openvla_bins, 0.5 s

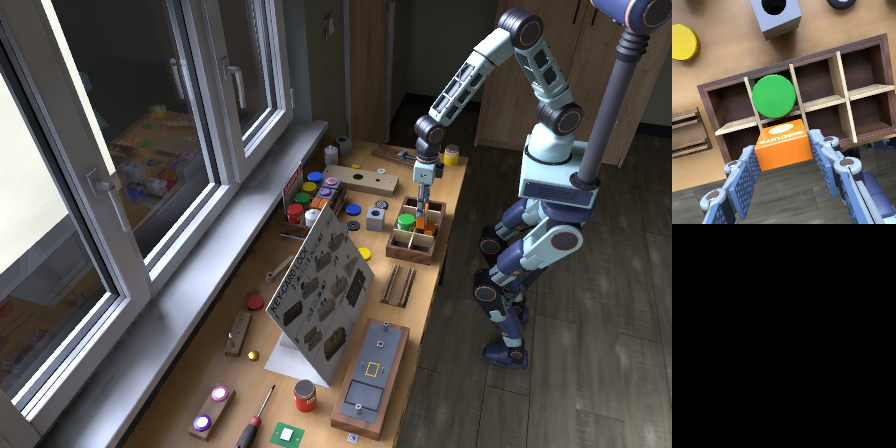R 279 -58 1656, 4 75 66, 32 -63 70, 54. Base. Camera 1214, -3 -75 -66

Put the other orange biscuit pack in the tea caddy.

129 152 150 128 128 128 99 128 128 128
